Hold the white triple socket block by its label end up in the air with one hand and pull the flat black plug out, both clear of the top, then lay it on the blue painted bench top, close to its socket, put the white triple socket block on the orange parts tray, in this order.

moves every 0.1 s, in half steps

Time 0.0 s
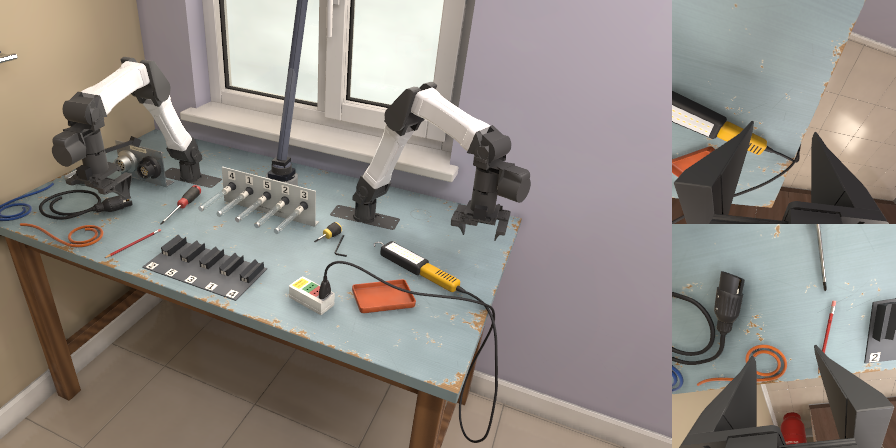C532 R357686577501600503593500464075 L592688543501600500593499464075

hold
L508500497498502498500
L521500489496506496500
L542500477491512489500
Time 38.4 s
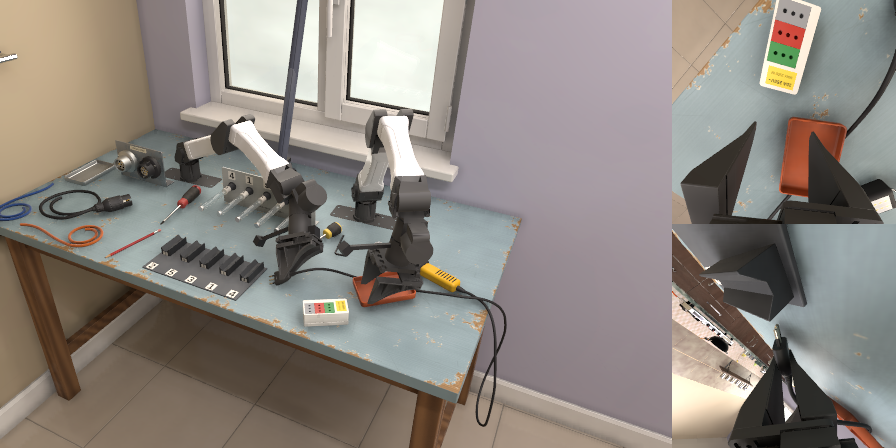C532 R475706517506557418544572553014 L519700497479598500484497599068

L416486462488508535504
L432490469490506527500
L451494477493504518500
L473496486497502510500
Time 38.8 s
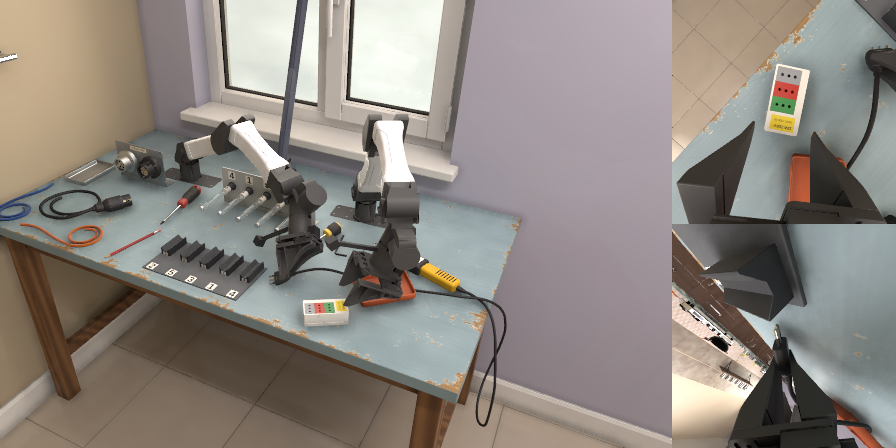C532 R475706517506557418544572553014 L507698492463593495488500599072

hold
hold
hold
L492510497
L486522497502500502500
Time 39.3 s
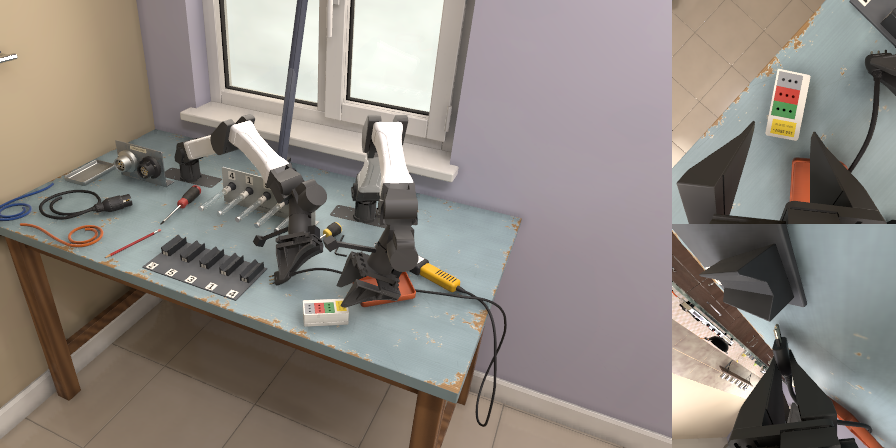C532 R475706517506557418544572553014 L506698491462592495488500599072

L482536497504502502500
L482548497504502502493
L484552499
L490546499504500500496
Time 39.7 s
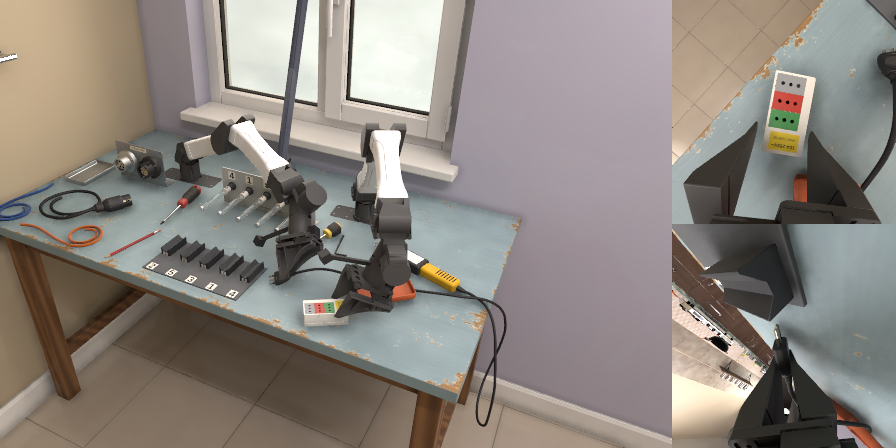C532 R475706517506556418544572553014 L503707490461592497489498599064

L494534500
L498524500
hold
hold
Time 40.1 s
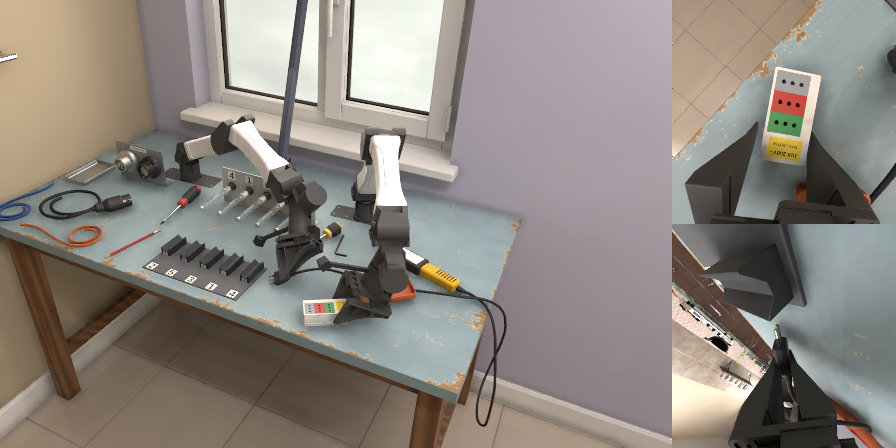C532 R475706517506556418544572553014 L503710490461592497489498599064

hold
L498508502502500500460
L498508502502500500460
L498506502500500500460
L498506502500500500490
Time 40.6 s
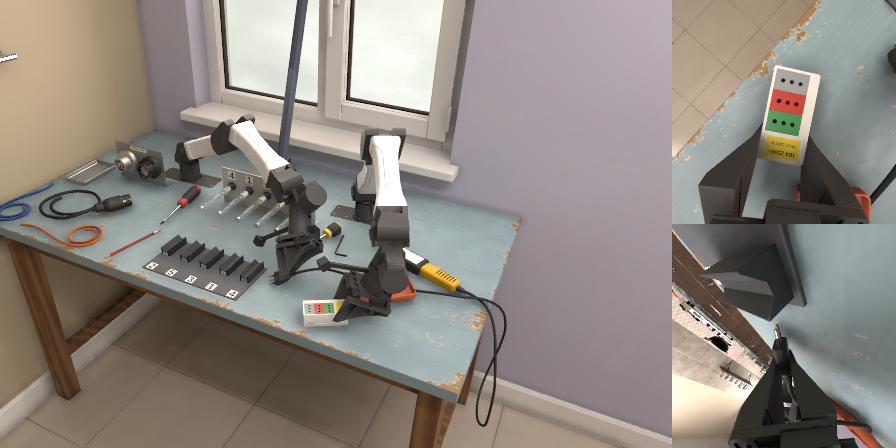C532 R475706517506556418544572553014 L503710490461592497489498599050

L498506502500500500490
L500506502502500500490
hold
L496506502
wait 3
L498498500
L498486500
L500470500
L502458502
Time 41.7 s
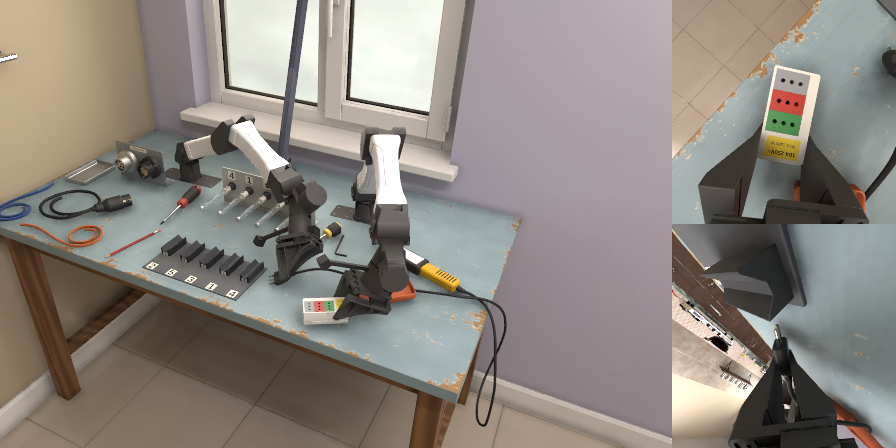C532 R475706517506556418544572553014 L504708491461592499488496599050

L511450511498498500500
L527446520498498500500
L550456531500496498500
L565472544502494498500
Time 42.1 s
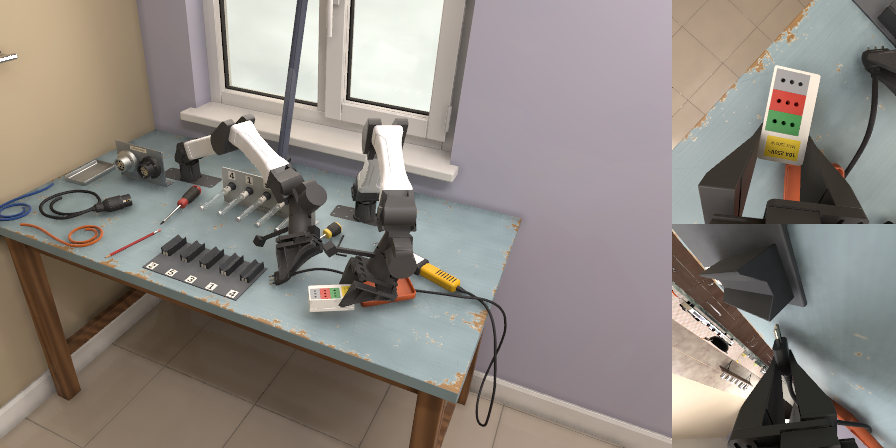C532 R475706517506556418544572553014 L508701495462593500487495599050

L572484555502492498500
L570486557504494498500
L568486559504494498500
L568486557504494498500
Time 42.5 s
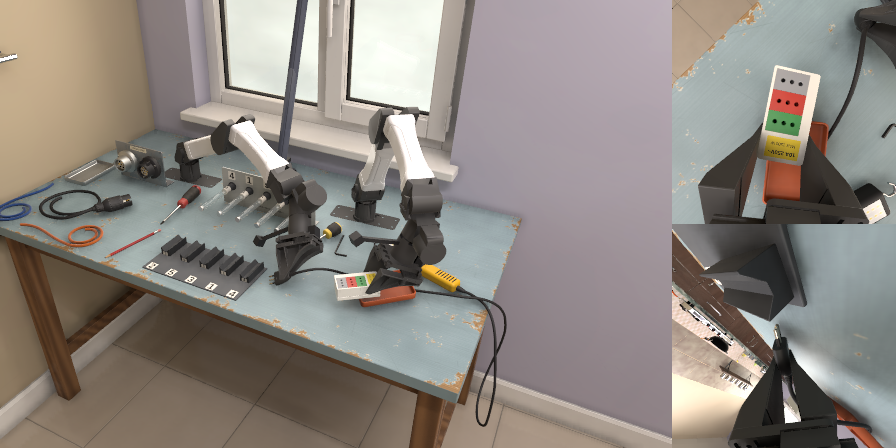C532 R475706517506556418544572553014 L523700505465594501482492598050

L565488552504494498500
L555488546502494498500
L542490535502496500500
L526492524
